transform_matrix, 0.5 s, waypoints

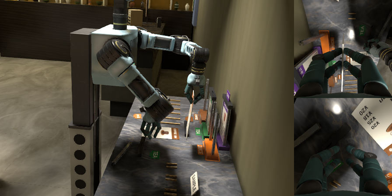R 213 67 65, 0 0 -100, 69 72 0, 14, tips 18 -15 131, 19 15 131, -19 15 131, -19 -15 131. L 410 29 289, -5 0 -100, -100 0 5, 0, tips 19 7 129, 19 -7 129, -19 -8 129, -19 6 129. Base. Camera 329 -1368 782, -9 94 -34, 99 12 5
right matrix: -0.721 0.693 0.001 0.213 0.693 0.721 0.001 0.067 0.000 0.001 -1.000 0.065; gripper: 0.014; thumb: 0.018 -0.015 0.131; index: 0.019 0.015 0.131; middle: -0.019 0.015 0.131; ring: -0.019 -0.015 0.131
left matrix: 0.003 -0.999 -0.052 0.410 -1.000 -0.003 -0.003 0.029 0.003 0.052 -0.999 0.289; gripper: 0.000; thumb: 0.019 0.007 0.129; index: 0.019 -0.007 0.129; middle: -0.019 -0.008 0.129; ring: -0.019 0.006 0.129
base: 0.000 0.000 0.000

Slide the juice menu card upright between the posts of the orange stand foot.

right gripper: 0.015; thumb: 0.018 -0.016 0.131; middle: -0.019 0.016 0.131
left matrix: 0.001 -0.996 -0.089 0.482 -1.000 -0.004 0.027 0.050 -0.027 0.089 -0.996 0.416; thumb: 0.019 -0.001 0.126; index: 0.019 0.001 0.126; middle: -0.019 0.000 0.125; ring: -0.019 -0.006 0.123
